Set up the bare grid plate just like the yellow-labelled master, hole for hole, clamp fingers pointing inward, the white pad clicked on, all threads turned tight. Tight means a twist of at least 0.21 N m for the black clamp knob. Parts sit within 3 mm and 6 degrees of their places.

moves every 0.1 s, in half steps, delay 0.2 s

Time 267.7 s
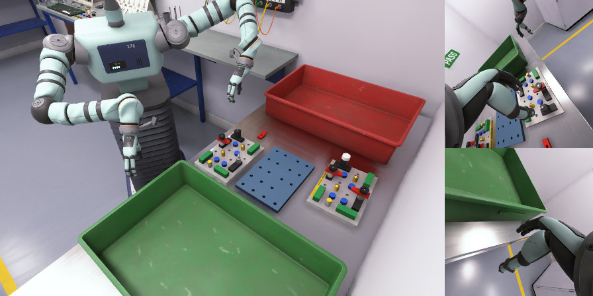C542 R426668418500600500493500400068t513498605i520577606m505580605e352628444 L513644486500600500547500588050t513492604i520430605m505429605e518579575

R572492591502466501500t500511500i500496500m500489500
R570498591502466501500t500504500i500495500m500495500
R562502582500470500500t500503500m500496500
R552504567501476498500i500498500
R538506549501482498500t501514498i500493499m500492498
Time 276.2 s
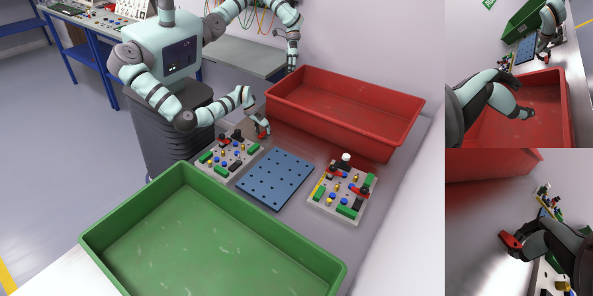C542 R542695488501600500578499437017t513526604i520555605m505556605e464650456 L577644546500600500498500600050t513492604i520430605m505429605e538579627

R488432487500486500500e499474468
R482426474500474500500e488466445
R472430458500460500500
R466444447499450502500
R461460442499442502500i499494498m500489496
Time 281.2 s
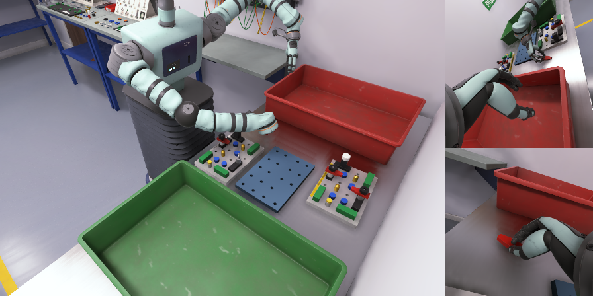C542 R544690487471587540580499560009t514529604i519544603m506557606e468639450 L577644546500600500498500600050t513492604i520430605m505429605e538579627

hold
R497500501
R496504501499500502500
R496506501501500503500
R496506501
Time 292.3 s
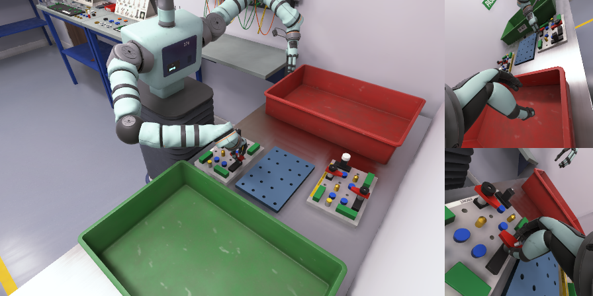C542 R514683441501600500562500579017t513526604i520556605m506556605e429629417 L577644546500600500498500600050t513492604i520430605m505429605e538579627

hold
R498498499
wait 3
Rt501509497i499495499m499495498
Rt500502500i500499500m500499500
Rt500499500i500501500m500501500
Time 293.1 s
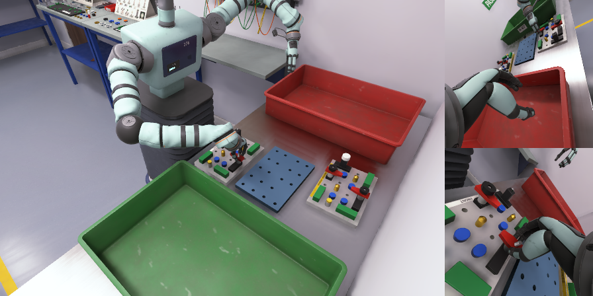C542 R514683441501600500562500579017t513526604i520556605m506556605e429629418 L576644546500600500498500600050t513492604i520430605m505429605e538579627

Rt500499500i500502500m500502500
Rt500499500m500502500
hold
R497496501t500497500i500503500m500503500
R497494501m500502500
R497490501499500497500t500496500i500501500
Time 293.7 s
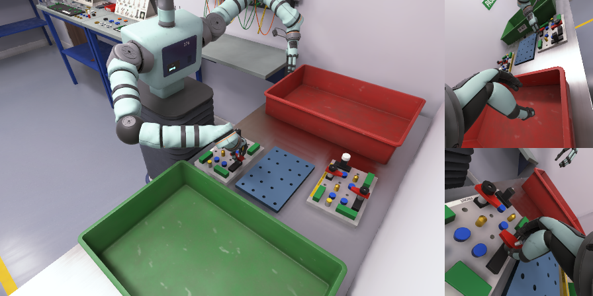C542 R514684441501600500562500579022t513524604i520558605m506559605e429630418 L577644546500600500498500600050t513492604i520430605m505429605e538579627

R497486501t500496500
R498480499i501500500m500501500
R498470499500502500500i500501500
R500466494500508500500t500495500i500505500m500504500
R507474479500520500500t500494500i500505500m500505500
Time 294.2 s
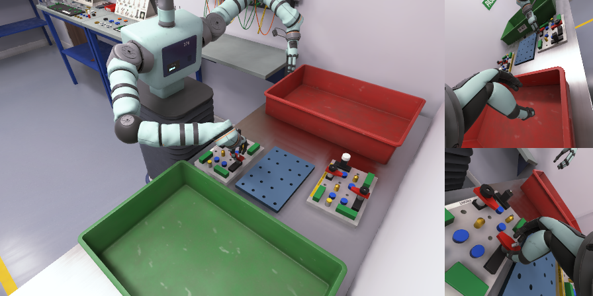C542 R514680441502600499562499578029t513519604i520560605m506561605e429628417 L576644546500600500498500600050t513492604i520430605m505429605e538579627

R515486463502534501500
R522492450502548501500
R523494440500556500500
R523494436498560499500
R522494433499562497500
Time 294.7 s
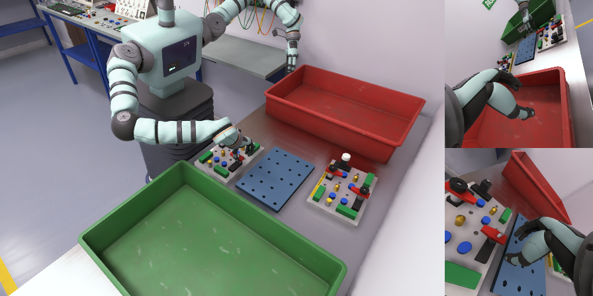C542 R518676432500600500583500556040t513513604i520565605m506566605e428624416 L576644546500600500498500600050t513492604i520430605m505429605e538579627

R520494431499562497500
R518498430500562500500
R517498429500562500500
R513500428498562499500
R512502426499562497500
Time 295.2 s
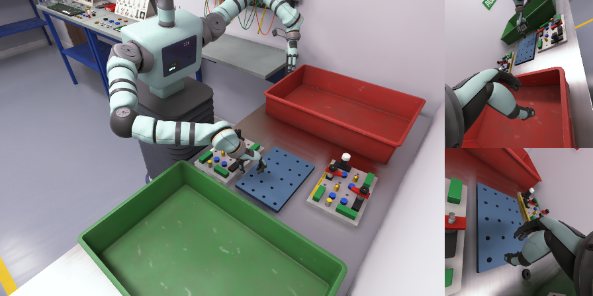C542 R524675413500600500600500501040t513513604i520565605m506566605e428621415 L576644546500600500498500600050t513492604i520430605m505429605e538579627

R509506427499562497500
R506512428498560499500
R506518434498552499500
R504526446498542499500
R501528462497532501500
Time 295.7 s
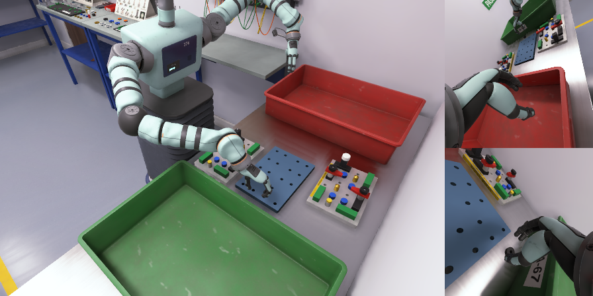C542 R527678393501600501585500447040t513513604i520565605m506566605e434620416 L576644546500600500498500600050t513492604i520430605m505429605e538579627

R497524480497518501500
R496518492498508499500
R496510499
R498502499
hold
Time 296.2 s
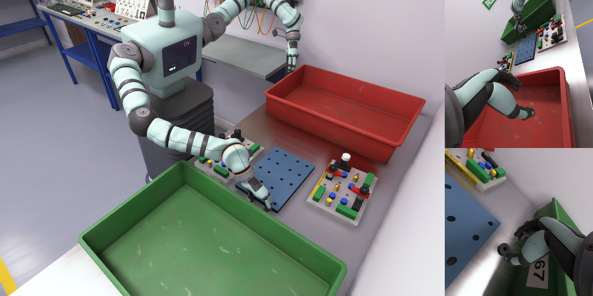C542 R528685385501600500573500431040t513513604i520565605m506566605e440624419 L577644546500600500498500600050t513492604i520430605m505429605e538579627

hold
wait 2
R497506501e509498503
R497516501
R497526501499500502500
R497532501
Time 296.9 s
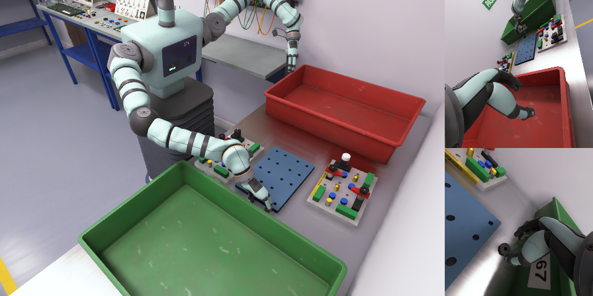C542 R528686385501600500573499431040t513513604i520565605m506566605e441624420 L576644546500600500498500600050t513492604i520430605m505429605e538579627

R497526501
R497518501t500503500i500497500m500497500
R497512501t500505500i500495500m500495500
R496504501
Rt500502500i500499500m500499500
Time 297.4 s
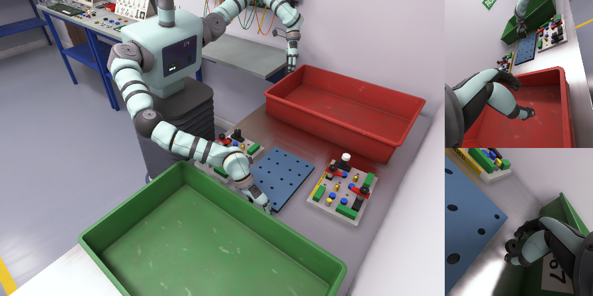C542 R528694385500600500573500431039t513513604i520565605m506565605e443628422 L577644546500600500498500600050t513492604i520430605m505429605e538579627

Rt500507499i499498499m500497499
Rt500503500i500496500m500496500
Rt500503500
Rt500502501m500496501
Ri500496500m500496500
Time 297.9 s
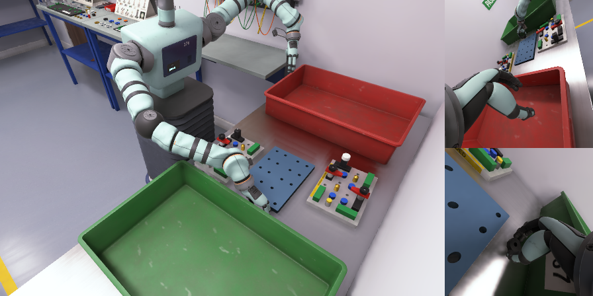C542 R528694385500600499573500431027t513521604i520560605m506560605e443628422 L576644546500600500498500600050t513492604i520430605m505429605e538579627

R497498501t500498500i500496500m500495500
Rt500503499i500499500m500498499
Rt501510497i499498499m500497498
Rt501517496i499496499m499495498
Rt501517496i499494499m499494498
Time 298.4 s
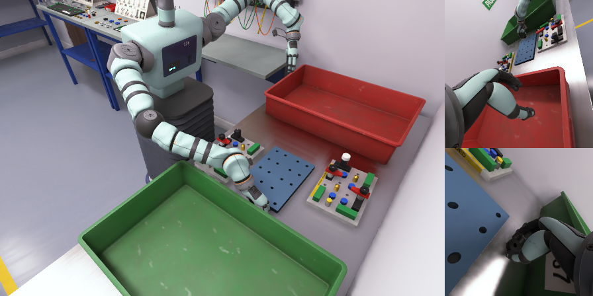C542 R528695385500600499573500431023t513520604i520556605m506555605e443628422 L576644546500600500498500600050t513492604i520430605m505429605e538579627

Rt501515496i499493498m500493498
Ri499492498m500492497
hold
hold
hold
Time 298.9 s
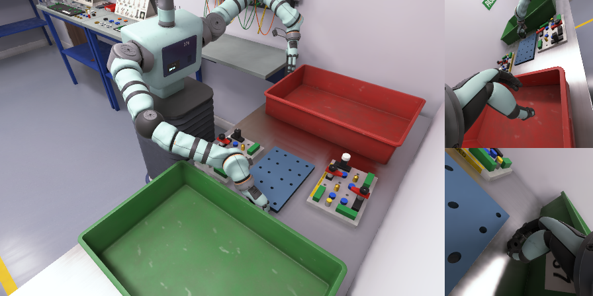C542 R528695385500600499573500431020t513523604i520556605m505556605e443628422 L577644546500600500498500600050t513492604i520430605m505429605e538579627

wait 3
R497494501
R497490501
R497478503
R496464505501498498500
R494444511501490498500
R491428518500478500500
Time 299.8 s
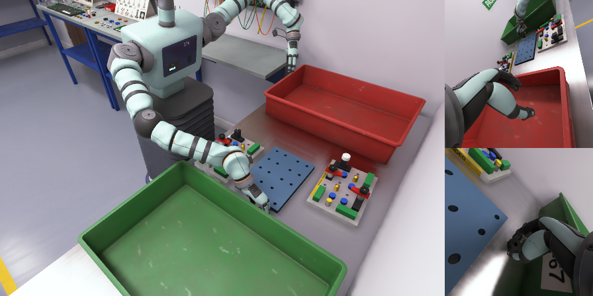C542 R528692385500600499573500431020t513523604i520556605m505556605e442627422 L577644546500600500498500600050t513492604i520430605m505429605e538579627

R489430530500464500500
R488442540500454500500
R485456548500446500500
R484466552502440501500
R484476552502438501500t500514496
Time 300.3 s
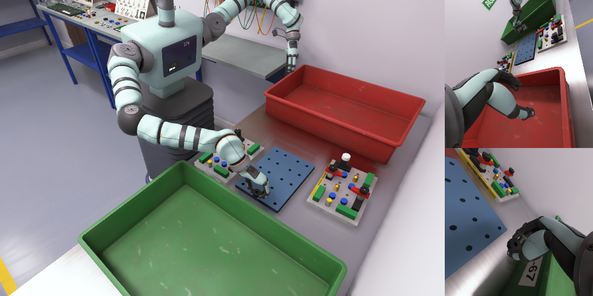C542 R526676393501600499590499456020t513523604i520556605m505556605e434620416 L576644546500600500498500600050t513492604i520430605m505429605e538579627

R484484552502440501500
R486490552502440501500
R486492552502438501500
R485496554500438500500
R483498553500438500500
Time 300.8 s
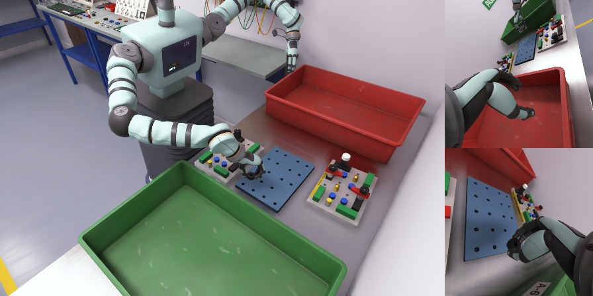C542 R523671407501600499599500511020t513523604i520556605m505556605e428619415 L576644546500600500498500600050t513492604i520430605m505429605e538579627

R485498554502438501500
R486498552502438501500e525508509
R486500552502440501500
R486500552502440501500
R485500554500438500500
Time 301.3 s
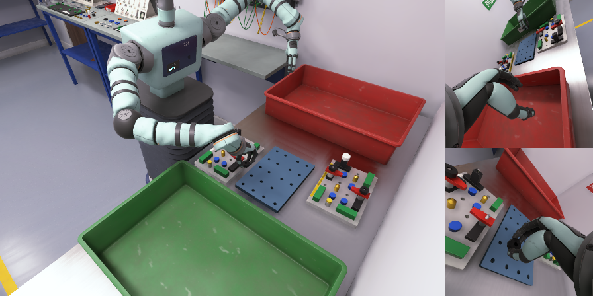C542 R519671421501600499577500564020t513523604i520556605m505556605e430623416 L576644546500600500498500600050t513492604i520430605m505429605e538579627

R486500552499438502500
R486500550501442503500
R486502546502446501500
R488504540500456500500
R491506531499466502500
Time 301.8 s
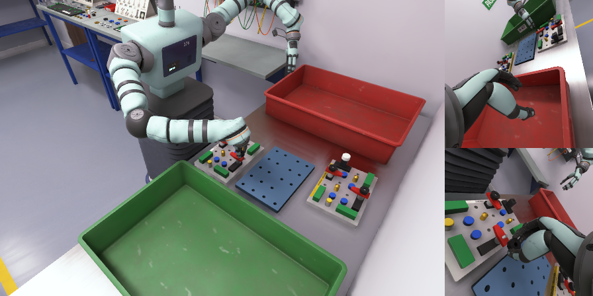C542 R516672435501600500532500595020t513523604i520556605m505556605e438625419 L577644546500600500498500600050t513492604i520430605m505429605e538579627

R493506521499476502500
R494504511500486500500
R495502507
R497500503500498500500
hold
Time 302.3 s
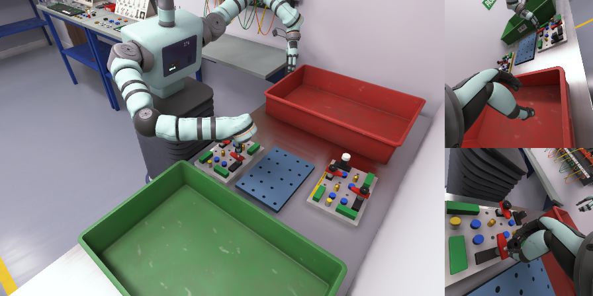C542 R514674441501600499507501600020t513523604i520556605m505556605e443626421 L577644546500600500498500600050t513492604i520430605m505429605e538579627

hold
hold
R496500499
R496502499
R498504499
R498506499
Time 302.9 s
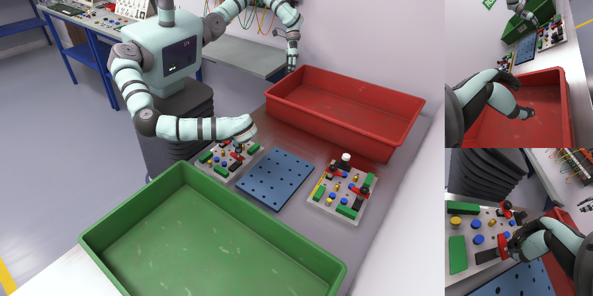C542 R514675441500600499507501600020t513523604i520556605m505556605e443626422 L577644546500600500498500600050t513492604i520430605m505429605e538579627

R496508499
R496508499
R497508501
R497508501
R497506501
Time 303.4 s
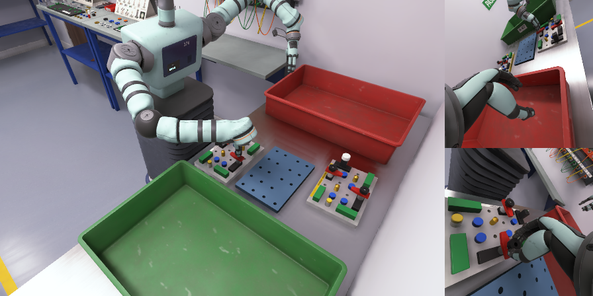C542 R514677441500600499507501600020t513523604i520556605m505556605e443628422 L577644546500600500498500600050t513492604i520430605m505429605e538579627

hold
hold
R498500499500512500500
R498500499500526500500
R496502501500550500500
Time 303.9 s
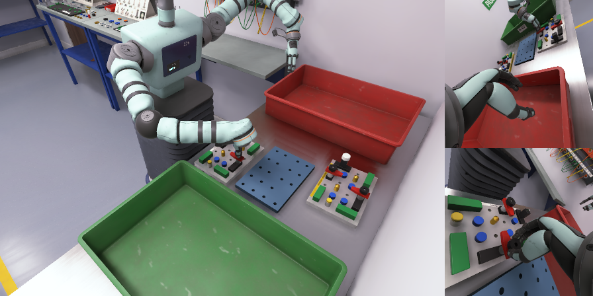C542 R514678441501600499508501600020t512523604i520556605m505556605e443628422 L576644546500600500498500600050t513492604i520430605m505429605e538579627

R496502501500574500500e438502476
R496500501501594498500
R496502499501606498500
R496502499501610498500
R493502502503610499500
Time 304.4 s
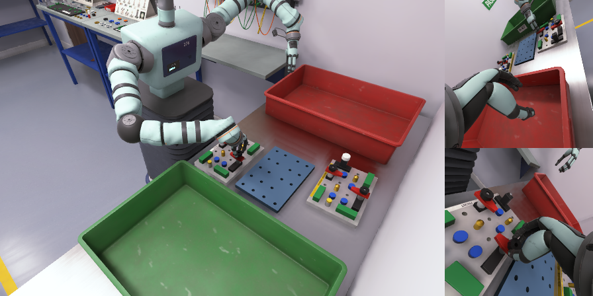C542 R514679441500600499567501575020t511523604i520555605m505556605e430628417 L576644546500600500498500600050t513492604i520430605m505429605e538579627

R495502502503610499500
R495502502501610498500e501528509
R497502501499610496500
R497502501499610497500
R497500501501608498500t504514496i498493498m500492498
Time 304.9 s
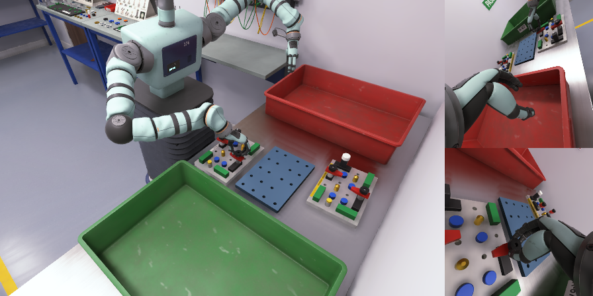C542 R514679441499600500598501481020t511523604i520555605m505556605e422627415 L577644546500600500498500600050t513492604i520430605m505429605e538579627

R497500501501604498500
R497500501498588499500
R497500501497570501500t502511497i499494498m500494498e560510530
R497500501497548501500t500504499i500498499m500498499
R497500501500524500500t499500500i501500500m500501500
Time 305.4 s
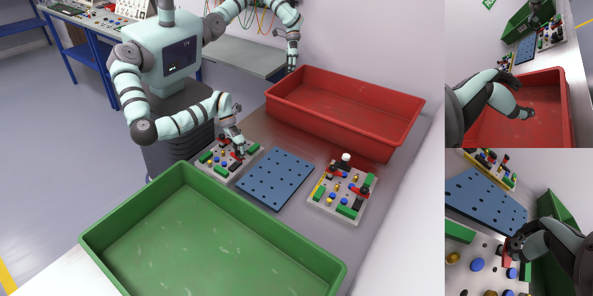C542 R514679441501600500545500411020t513523604i520556605m505556605e437637423 L577644546500600500498500600050t513492604i520430605m505429605e538579627

R497500503500500500500t499499500i500501500m500501500
R497500501500480500500t500498500i500502500m500502500
R496500501500452500500t500497500i499502500m500502500
R496498501500426500500t500495500i500505500m500504500
R496498499500408500500
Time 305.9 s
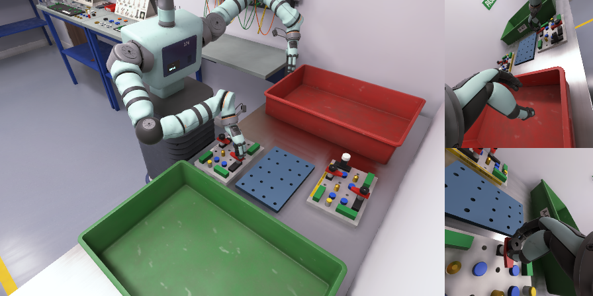C542 R514679441501600500541500409025t512521604i520558605m505558605e441637425 L577644546500600500498500600050t513492604i520430605m505429605e538579627

R496496499500396500500t501497500
R496496499500390500500
R496496499501388498500m500501500
R498496499503388499500
R499496497503390499500
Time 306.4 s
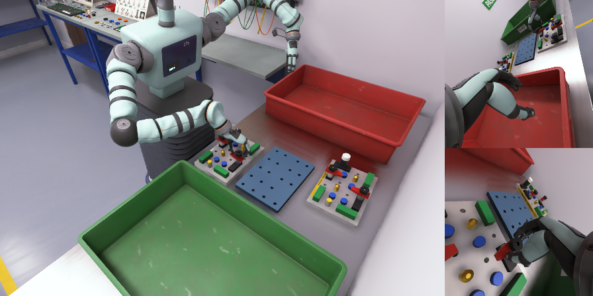C542 R514679441499600499598501478033t513517604i520562605m505562605e424632417 L576644546500600500498500600050t513492604i520430605m505429605e538579627

R499494496503392499500
R501494498503392499500
R502494501503392499500
R501494503503396499500t500502500i500498500m500497500
R499494502502412501500t500504500i500496500m500495500
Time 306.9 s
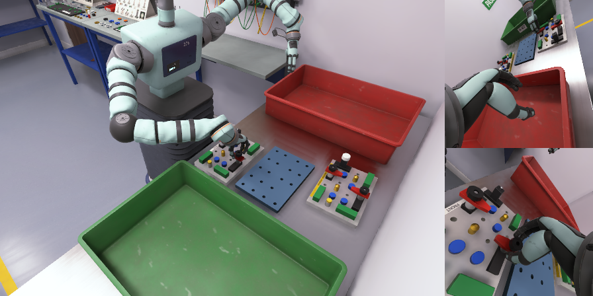C542 R514680441500600499569501572034t513517604i520562605m505563605e426626416 L576644546500600500498500600050t513492604i520430605m505429605e538579627

R499494502500430500500i500496500
R497496501500452500500t500504500i500496500m500495500
R497496503499472502500t500503500i500496500m500495500
Rt500498500i500496500m500495500
Ri500496500m500495500
